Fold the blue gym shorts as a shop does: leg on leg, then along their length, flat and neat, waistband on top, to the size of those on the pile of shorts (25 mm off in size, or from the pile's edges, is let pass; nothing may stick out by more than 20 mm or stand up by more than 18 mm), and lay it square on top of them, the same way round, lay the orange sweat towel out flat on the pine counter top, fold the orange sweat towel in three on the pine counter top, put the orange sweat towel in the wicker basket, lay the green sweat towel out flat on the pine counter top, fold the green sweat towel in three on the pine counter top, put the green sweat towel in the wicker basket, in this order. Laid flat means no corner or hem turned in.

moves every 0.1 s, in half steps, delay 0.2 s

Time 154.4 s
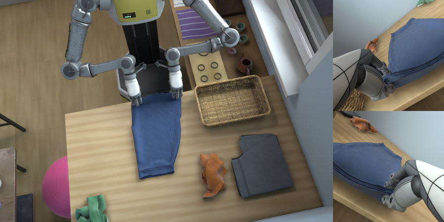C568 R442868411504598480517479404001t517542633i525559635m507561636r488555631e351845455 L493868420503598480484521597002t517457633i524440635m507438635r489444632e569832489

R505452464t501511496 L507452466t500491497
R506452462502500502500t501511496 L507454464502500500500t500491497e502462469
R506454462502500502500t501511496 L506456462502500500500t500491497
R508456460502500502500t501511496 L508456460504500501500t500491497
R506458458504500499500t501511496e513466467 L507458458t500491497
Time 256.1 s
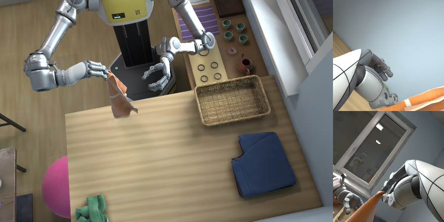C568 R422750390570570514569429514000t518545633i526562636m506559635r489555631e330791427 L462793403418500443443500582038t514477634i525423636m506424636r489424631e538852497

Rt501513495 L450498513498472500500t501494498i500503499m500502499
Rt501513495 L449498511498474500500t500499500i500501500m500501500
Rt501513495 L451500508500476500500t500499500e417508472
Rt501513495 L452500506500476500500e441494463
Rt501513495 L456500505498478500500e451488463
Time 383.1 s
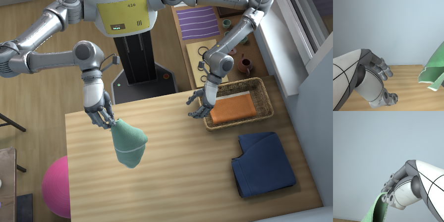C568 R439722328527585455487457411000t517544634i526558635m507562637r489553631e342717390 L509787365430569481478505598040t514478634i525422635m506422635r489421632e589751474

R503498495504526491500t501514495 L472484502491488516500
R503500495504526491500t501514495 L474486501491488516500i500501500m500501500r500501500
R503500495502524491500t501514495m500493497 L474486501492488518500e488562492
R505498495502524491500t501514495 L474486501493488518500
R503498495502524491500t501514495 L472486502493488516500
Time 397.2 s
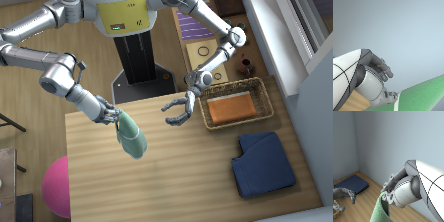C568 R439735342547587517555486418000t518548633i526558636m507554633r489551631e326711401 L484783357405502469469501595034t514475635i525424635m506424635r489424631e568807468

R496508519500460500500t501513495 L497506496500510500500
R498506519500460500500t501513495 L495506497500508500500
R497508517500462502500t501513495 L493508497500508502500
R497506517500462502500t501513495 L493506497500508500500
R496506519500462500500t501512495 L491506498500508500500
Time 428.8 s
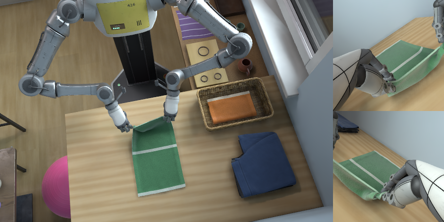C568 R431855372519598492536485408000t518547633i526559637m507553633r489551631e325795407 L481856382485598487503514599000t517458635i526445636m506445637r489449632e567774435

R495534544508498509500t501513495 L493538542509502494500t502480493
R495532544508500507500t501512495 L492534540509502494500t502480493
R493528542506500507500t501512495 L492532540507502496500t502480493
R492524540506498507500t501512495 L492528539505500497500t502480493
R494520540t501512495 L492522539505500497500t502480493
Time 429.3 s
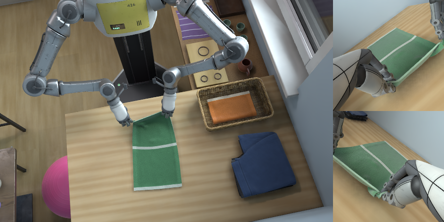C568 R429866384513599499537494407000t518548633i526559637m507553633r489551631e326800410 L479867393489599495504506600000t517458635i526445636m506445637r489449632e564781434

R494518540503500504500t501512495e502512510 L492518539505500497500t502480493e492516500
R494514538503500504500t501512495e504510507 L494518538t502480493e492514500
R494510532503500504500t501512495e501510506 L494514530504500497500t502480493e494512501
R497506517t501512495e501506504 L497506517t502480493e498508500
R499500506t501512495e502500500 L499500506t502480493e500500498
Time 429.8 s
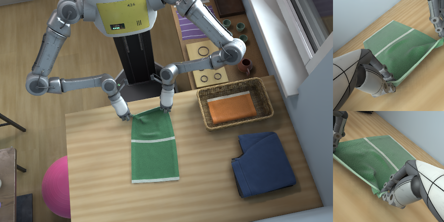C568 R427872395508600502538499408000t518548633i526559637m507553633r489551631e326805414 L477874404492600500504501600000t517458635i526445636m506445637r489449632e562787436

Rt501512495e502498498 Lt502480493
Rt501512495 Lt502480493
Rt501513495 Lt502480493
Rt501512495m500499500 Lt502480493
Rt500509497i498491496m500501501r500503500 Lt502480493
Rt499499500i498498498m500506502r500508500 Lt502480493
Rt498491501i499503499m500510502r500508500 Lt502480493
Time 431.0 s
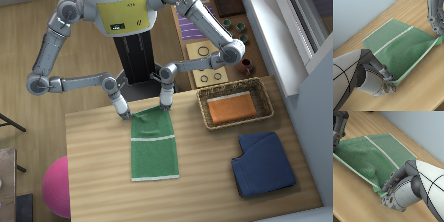C568 R427872396508600503538500408009t516538635i525565636m506562635r489561631e326805414 L476874405492600501504500600000t517458635i526445636m506445637r489449632e562788435

Rt500498500i499503499m500507501r500504500 Lt502480493
Rt500499500i499501499m500504500r500502500 Lt502480493
R498496500t499496500i500505499m500507500r500505500 Lt502480493
R496494501t500499500i500502500m500504500r500502500 Lt502480493
R490492500t499495500i500506500m500507500r500505500 Lt502480493
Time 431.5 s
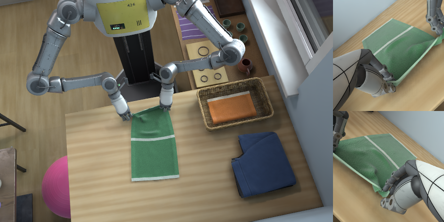C568 R427872396508600503538500408018t516534634i524568635m506569635r489567631e326805414 L476874405492600501504500600000t517458635i526445636m506445637r489449632e562788435

R486488501t500498500i500503500m501504500r500502500 Lt502480493
R482484500t499495500i500505500m501507500r500505500 Lt502480493
R480480500t500498500m501504500r500503500 Lt502480493
R482480502498502500500t499495500i499505500m500506500r500506500 Lt502480493
R484478503498504500500t500497500i499502500m500503500r500503500 Lt502480493
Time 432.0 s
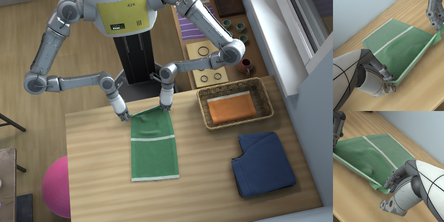C568 R424870396508600503538500408029t515530634i525575635m507576635r489572631e323803414 L476874405492600501504500600000t517458635i526445636m506445637r489449632e562788435

R486478503498506500500t499494500i500503500r500505500 Lt502480493
R489478504496510503500t499493500i501504500m500502500r500507500e499494494 Lt502480493
R493478506496510503500t499493499 Lt502480493
R495480507496510503500 Lt502480493
R497482507498510500500t500498500 Lt502480493
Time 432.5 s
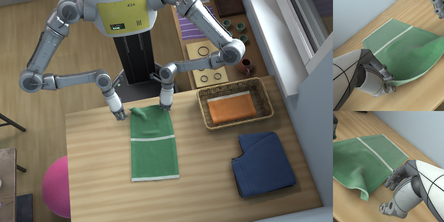C568 R420864396507600500533498406043t514522634i525581635m507582635r489581631e321800415 L476874405492600501504500600000t517458635i526445636m506445637r489449632e562788435

R497486507498508500500 Lt502480493
R499492504 Lt502480493
Lt502480493
R500498502 Lt502480493
Lt502480493
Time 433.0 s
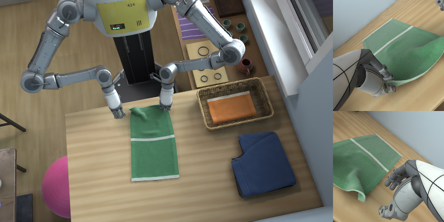C568 R419860397506600498527496404048t513519634i525583635m507583635r489583631e321802415 L476874405492600501504500600000t517458635i526445636m506445637r489449632e562788435

Lt502480493
Lt502480493
L503498504t502480493
L505496505t502480493
L508496507t502480493
L508496507500498500500t502480493
L509496506t502480493
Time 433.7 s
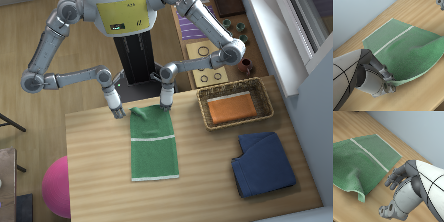C568 R419860397506600498527497404048t513519634i525583635m507583635r489583631e321802415 L477874405492600501504500600000t517458635i526445636m506445637r489449632e562787436

L512496508500498498500t502480493
L512496508t502480493
L512498508t502480493
L510500508t502480493
L510502508t502480493
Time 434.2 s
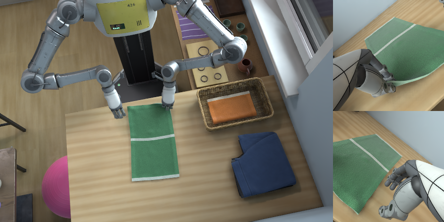C568 R419860397506600498527497404048t513519634i525583635m507583635r489583631e321802415 L480873407493600500503500600000t517458635i526445636m506445637r489449632e564787438

L510502508500500498500t502480493
L510504508t502480493
L509504506t502480493
L507504505t502480493e502496500
Lt502480493
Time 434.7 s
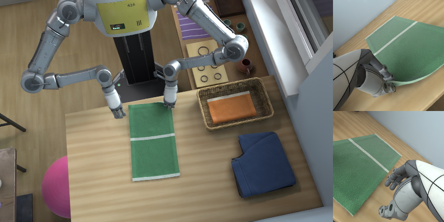C568 R419860397506600498527497404048t513519634i525583635m507583635r489583631e321802415 L483874409494600500503500600000t517458635i526445636m506445637r489449632e566786441

L500500502t502480493
Lt502480493
Lt502480493
Lt502480493
L501500504t502484494i497509496m500505496r500498500
L500500508t501489497i498506498m500503498r500497500
L500500510t500498499i499498500m500498499r500492500
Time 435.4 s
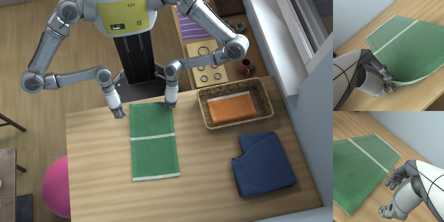C568 R419860397506600498527497404048t513519634i525583635m507583635r489583631e321802415 L484874409494600500503500600000t517458635i526445636m506445637r489449632e567786440

L500498510t501497499i499500499m500500499r500496500
L500498510t500500499i499494500m500497499r500494500
L500498510t501498499i499500499m500500499r500500499
L500500510t500501499i499498498m500497499r500497500
L500500508i499500498r500499500
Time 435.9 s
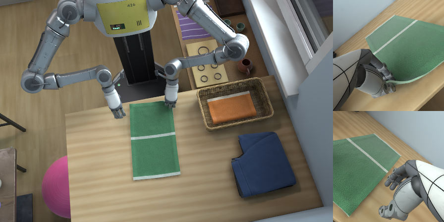C568 R419860397506600498527497404048t513519634i525583635m507583635r489583631e321802415 L484874411494600500503500600001t517458635i525440636m506441636r489442631e567787442

L500498508t499504499i499496498m500494499r500495500
L500498510m500497500r500497500
L500498510t499505500i501495501m500496500r500494500
L500498508
L500500508t499506501i501495502m500495501r500493500
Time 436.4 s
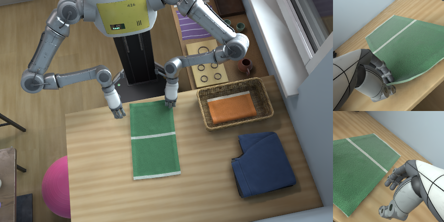C568 R419860397506600498527497404048t513519634i525583635m507583635r489583631e321802415 L484874413494600500503500600009t517462634i524436634m506436635r489437631e568788443

L500500510t500503501i500499501m500498501r500498500
L500498510t499505500i500496500m500495500r500496500
L500498508t499506500i500494500m500494500r500494500
L497492507500498500500t499509500i500490500m500490500r500490500e496494493
L497482507t498511500i500489500m500489500r500489500
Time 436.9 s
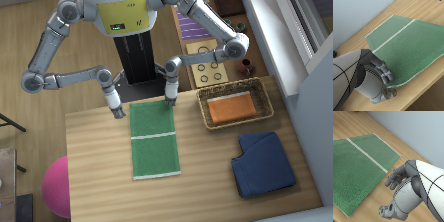C568 R419860397506600498527497404048t513519634i525583635m507583635r489583631e321802415 L484874415494600500503500600019t516467634i525432635m506431635r489431631e568788444

L495470505502498498500t498511500i500489500m500489500r500489500
L493462504503496495500t498510500i500491500m500491500r500491500
L493462504
L495470503
L498482502
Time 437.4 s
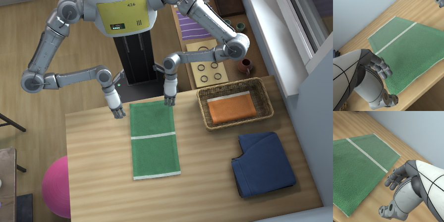C568 R419860397506600498527497404048t513519634i525583635m507583635r489583631e321802415 L483868416496600501500499600050t513482635i525416636m506416635r489415631e567786442

hold
hold
hold
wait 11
R506500509498502500500t500502500m500499500r500499500 L499502504500498500500t501496500i500501500m500501500r500501500
R514502518r500498500 L497506507498498498500r500504500e492506493
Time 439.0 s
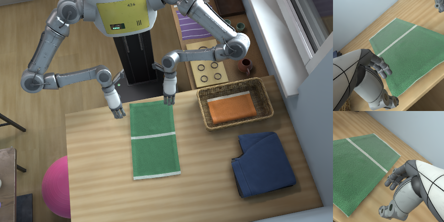C568 R419860397506600498527497404048t513519634i525583635m507583635r489583631e321802415 L482865416496600502500498600053t513484635i525415636m506415636r489414631e568785441

R521504524498504502500t501507499i499497500m500498500 L495508507t501492499i500503500m500502500
R524508528t500501500i500498500 L495510507496500499500t500499500i500502500r500501500
R525512530498504500500t500504499 L496512509494500499500t500497500r500501500
R525514530498506500500t500497500 L498512509494500499500t500502500i500501500m500502500
R522516528498506500500e536534505 L497512507496498499500i500501500
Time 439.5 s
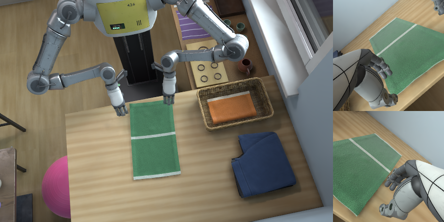C568 R424862402505600497524496403041t514523634i525581635m507581635r489581631e328810416 L482867417497600499499501600046t514479634i525417636m506416635r489417631e566788441

R522520526498506500500e535530503 L497514507496498499500
R519522523498504502500e532530508 L497514505496500499500
R519522521498504502500e529528512 L498514502496500499500
R516522517498504500500e525524513 L498514502
R512524516498504500500e521520512 L501514504
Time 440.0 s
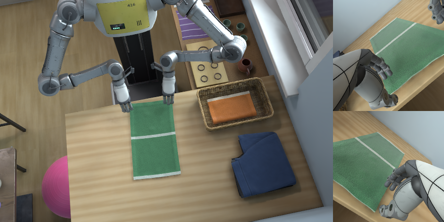C568 R430867408504600495520494402044t514521634i525581635m507581635r489581631e337819419 L481871418498600495499505600046t514480634i525418636m506418635r489418631e564793443

R509524512e516516509 L498512502
R508524509e510512508 L498510500
R506524507e508508507 L498508500
R503520505e505506505 L498508502
R501512504e502502502
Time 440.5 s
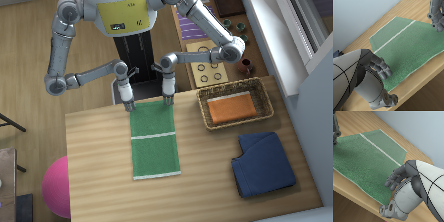C568 R433873411503600494517493402044t514521634i525581635m507581635r489581631e340822421 L481875418498600494498506600046t514480634i525418636m506418635r489418631e564794443

hold
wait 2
Rm499500500
R498502502 L500500502
R498504502
R498504502
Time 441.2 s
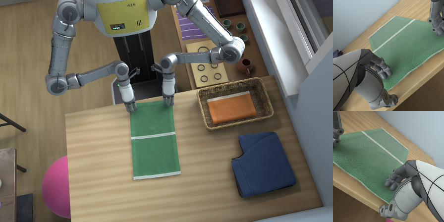C568 R433876412503600494517493402044t514521634i525581635m506581635r489581631e341823422 L481876418498600494498506600046t514480634i525418636m506418635r489418631e564795443

R498504502 L498502500
hold
R498504500i500501500r500498500 Lt500499500i500501500r500503500
R500504498t500504500i500498500m500499500r500495500 L500500498t500494499i500504499m500502499r500506500
R499504496t500501500i500500501r500499500 L499500496t501490498i500506499m500503499
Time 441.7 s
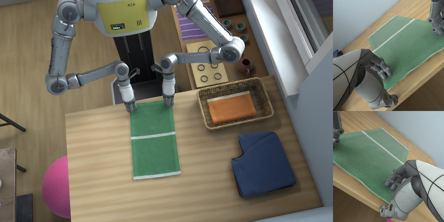C568 R433877412503600493518493402044t514521634i525581635m506581635r489581631e341823422 L481876418498600494498506600046t514480634i525418636m506418635r489418631e563795443

R499504496t501504501i500497501m500497501r500498500 L499500494t501484497i499508498m500504499
R499502496t501504500i500496500m500497501r500497500 L499498494t500489499i499506500r500502500
R499504496i500496500m500497501 L499498496t500491499i499506500m500504500r500503500
R499504496t500501500i500495500m500496501r500495500 L499498496t499507502i501499501m500500501
R499502494i500499500m500499500 L499498496t499506502i501501501m500503501
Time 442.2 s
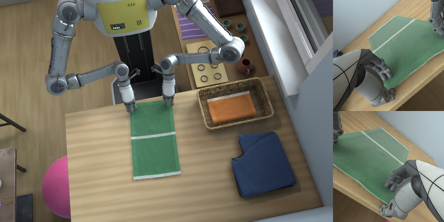C568 R434876410503600494517493402039t514521634i525576635m506576635r489576631e341823422 L481876417498600494499506600024t516466632i524427635m506423634r489425631e563795443

R499502494t501508499i500498499r500496500 L499498496t499504502i501502501m500503501r500503500
R499502494t502516497i500495498m500499499r500497500 L499500496m500504501
R499502494t502518497i499495499m500498500 L499500496t501496500i500504500m500504500r500504500
R498502492t502522496i499494499 L499500496m500505500
R500502490t502519497i500497500 L499500496t501496500i500504500m500505500r500504500
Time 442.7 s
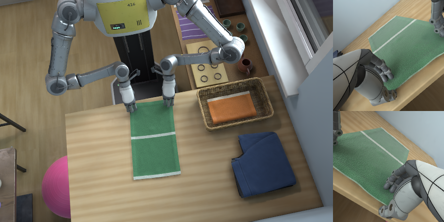C568 R434876410503600494517494402038t513518635i525572634m506574634r489571631e341823421 L481876416498600494499506600025t515470634i525429636m506427635r489429631e563794442

R500502488t502522496i500497499m500498500r500499500 L499502496m500505500
R500500488t502520497i500499500m500499500 L499502494t501496500i500505500m500505500r500505500
R499500486t503524496i500497500m500498500r500498500 L499502494t500501500i500502500m500501500
R501500485t502522496i500499500m500499500 L499502496t500494499i499504499m500502500r500506500
R499500486t503526495i500497499m500499500 L499504496t501488497i499507498m500503499r500505500
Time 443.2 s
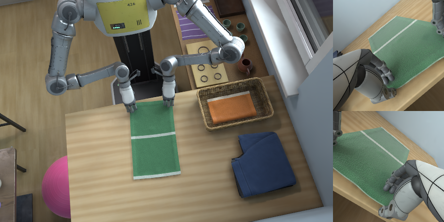C568 R434876409503600495517495402036t513516635i524567634m506571634r489569631e341822421 L481876414498600494498506600014t516465634i525436636m506434635r489435631e563794442

R499500484t503525496i500499500r500499500 L499504494t502484495i499509497m500504499
R501500484t503528495i500498500m500499500r500499500 L501502494t501487496r500502500
R499500484t503529495 L499502496t500490496i499506498m500503499r500502500
R499500486t504530495 Lt500491497
Rt504531495i500499500r500499500 L500504498t500491497
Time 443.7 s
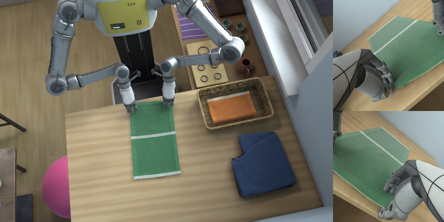C568 R434876408503600495517495402036t512513635i524564633m506568633r489568631e341822421 L481876413498600494498506600002t517457632i524440634m506438634r489440631e563794442

Rt504531495m500500501 Lt500491497
Rt504531495 Lt500490497m500502500r500501500
Rt504532494i500499499m500499500r500499500 Lt500490497
Rt504532494 Lt500490497
Rt504532494 Lt500490496i500507498r500501500
Rt504532494i500499500 Lt500490496m500502499
Rt504532494 Lt500490496i499507498
Rt504532494 Lt500490497
Rt504532494 Lt500489497
Rt504532494 Lt501489497m500502500
Rt504532494 Lt501489496r500501500
Rt504532494 Lt501489496i499508497m500503499
Rt504532494 Lt501489496
R498500490t504532494 Lt501489496
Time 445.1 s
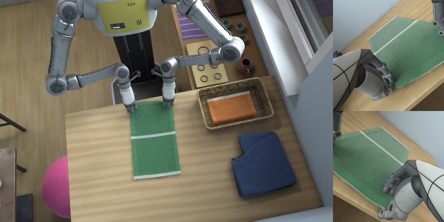C568 R434876408503600495517495402035t512513635i524562633m506567633r489566631e341822421 L481876413498600494499506600000t517457633i525441635m506439634r489444631e563794441

R497500496t504532495 Lt501489496m500503499
R496500501t504529496i500502501m500501501r500501500 Lt501489496
R497500505t503522497i500505501m500503501r500503500 Lt501489496
R497498505t502511499i501512502m500508502r500509500 Lt501489496
R497496505500500500500t501507499i501512502m500508502r500510500 Lt501489496
R496494503t501507499i501511502m501508502 Lt501489496
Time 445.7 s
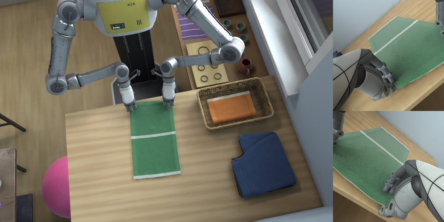C568 R434876410503600495517494402032t513520635i524567634m506570634r489569631e341823422 L481876413498600494499506600000t517457633i525441635m506439634r489444631e563794441

R498494502t501506499i500508501m501506501 Lt501489496
R500496502500500500500t500502499i500502500 Lt501489496
Rt500499500i500499500 Lt501489496
Rt500499500m500499500 Lt501489496
Lt501489496
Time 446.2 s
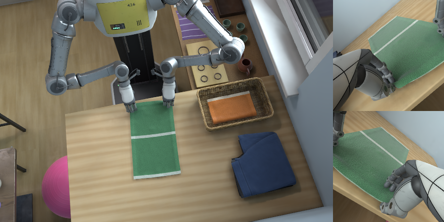C568 R433875410503600495517495402035t515527634i525578636m507578636r489577631e341823422 L481876413498600494499506600000t517457633i525441635m506439634r489444631e563794441

Rm499498500 Lt501489496
R498500500 Lt501489496
R500504498 Lt501489496
R500506498 Lt501489496
R500506500 Lt501489496
R500506500498500498500 Lt501489496
R498506502496500499500i500498500m501500500 Lt501489496
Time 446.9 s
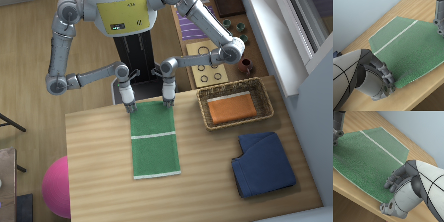C568 R434876410503600495517495402034t514526634i525576636m506575635r489577631e341823422 L481876413498600494499506600000t517457633i525441635m507439634r489444631e563794442

R498504500t500501500r500497500 Lt501489496
R500504498t500506499i499495499m500498500r500493500 Lt501489496
R501504496t501512498i499493498m500496499 Lt501489496
R501502494t501517497i499491498m500496499r500495500 Lt501489496
Rt501514497m500496499r500497500 Lt501489496
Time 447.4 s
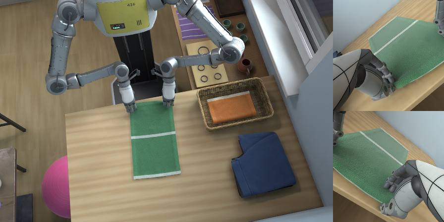C568 R434876410504600494517493402033t514525634i525574636m507575635r489574631e341823423 L481876413498600494498506600000t517457633i525441635m507439634r489444631e563794442

R499502496t500509498i500494499m500496500r500497500 Lt501489496
R499502496t499505499i500495499m500496500r500496500 Lt501489496
R499504496t499504499 Lt501489496
R499504496t499504499i500496499m500497500r500497500 Lt501489496
R499504496t499504499m500497500r500497500 Lt501489496
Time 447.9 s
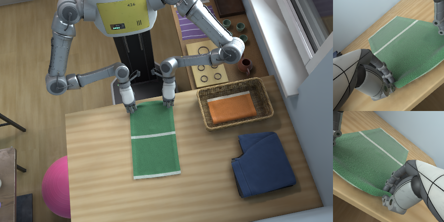C568 R434877408504600493517493402006t518543631i524564633m507568634r489567631e341823422 L481876413498600494499506600000t517457633i525441635m507439634r489444631e563794442

R499504496t499504499i500497500 Lt501489496
R499502496t499505499i499496500r500498500 Lt501489496
R499502496t499505498m500498500 Lt501489496
R499504496t500506498i499496499r500498500 Lt501489496
R499504496t500507498i500496499m500498500 Lt501489496
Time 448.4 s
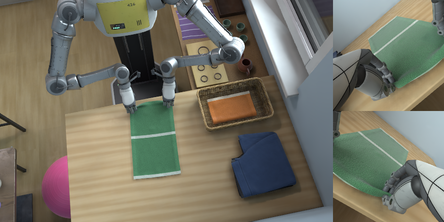C568 R434877407504600493517492402004t517543632i524562634m507564633r489563631e341823422 L481876413498600494499506600000t517457633i525441635m507439634r489444631e563794441

R499502496t500508498r500498500 Lt501489496
R499504496t500508498i500496499 Lt501489496
R500504498t500508498m500498500 Lt501489496
Rt500508497i499495498r500499500 Lt501489496
Rt500508497 Lt501489496
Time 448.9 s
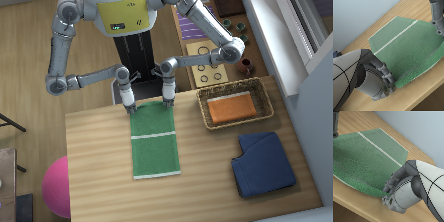C568 R434877406504600493517493402003t517542632i524561634m507563634r489560631e341823421 L481876413498600494499506600000t517457633i525441635m507439634r489444631e563794441

R498502500t500509497 Lt501489496
Rt500509498m500497500 Lt501489496
Rt500509498 Lt501489496
Rt500509497i500494498r500499500 Lt501489496
Rt500509497i500493498 Lt501489496
Rt500509497 Lt501489496
Rt500509497m499497499r500499500 Lt501489496
R499496496t500510497 L500498498t501489496
R500486490t500510497i499493498m500496499 L500486492t501489496
R501476485t500510496m500496499 L501478485t501489496m500503499
R501470484t500510496i498493498r500499500 L502472481t501489496
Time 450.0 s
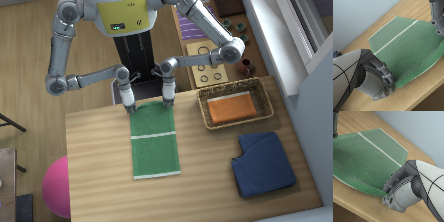C568 R434876405503600493517493402003t517543633i525561634m506563634r489558631e341822421 L481876412498600494499506600000t517456633i525441635m507439634r489444631e563793441

R501468484t501511496m500495498 L502468481t501489496
R502466481t501511496e503482477 L502466481t501489496r500501500e503470483
R502468481t501511496i499493497e503480475 L500466480t501489496
R501468477t501511496 L501468477t501489496
R501470477t501511496 L501470475t501489496
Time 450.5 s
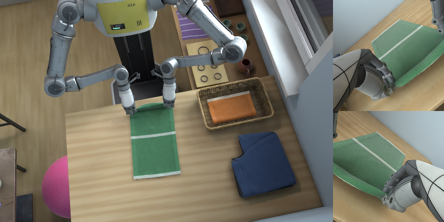C568 R435869400503600493517493402002t517542633i524560635m507562635r489557631e341819417 L482869407498600494498506600000t518456633i525441635m507441634r489444631e565788439

R501470477t501511496 L501470475t501489496
R501470475t501511496i499493498 L503470473t501489496
R503472473t501511496 L502472471t501489496
R503476473t501511496 L502474471t501489496e499472486
R503478473t501512496r500499500 L502478471t501489496e497472484
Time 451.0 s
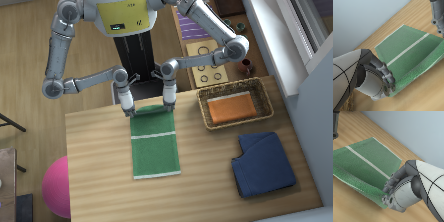C568 R435861394504600493517493402002t517542633i524560635m507562635r489557631e341815412 L483861400498600494499506600000t518456633i525441635m507441634r489445631e566781436

R502480471500500500500t501512496 L502480469t501489496e497472484
R502484471t501512496 L502484469t501489496
R502488471t501512496 L502486469t501489496
R502490471500500500500t501512496e502480481 L502490469t501489496
R502494471t501512496 L504494469t501489496
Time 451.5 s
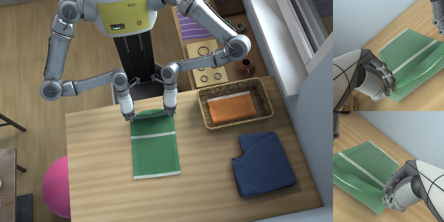C568 R436856386503600494517493402002t517542633i524560635m507562635r489556631e342811408 L483856392498600494499506600000t518456633i525441635m507441634r489445631e565774432

R502498471t501512496i499492498 L504498469498500498500t501489496
R502502471t501512495i499492497 L504502469t501489496
R502504471500500500500t501512496m499495499 L502504469t501489496
R500508469t501513496i499492497r500499500 L502508469500500500500t501489496e489496488
R500512471t501513495 L500512471t501489496e489498488
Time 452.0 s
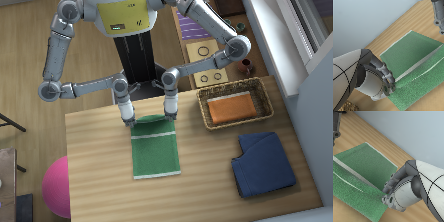C568 R437855376503600494517494402002t517542633i524560635m507562635r489556631e342807405 L484855382499600494499506600000t518456633i525441635m507441634r489445631e564772430

R501516473t501513495 L502516471t501489496e489500488
R503518475t501513495i499491497m500494498 L502518471t501489496e490506490
R503520475t501513495 L503520473t501489496
R501522475t501513495 L503522475t501489496
R501524475t501514495 L501524475t501489496
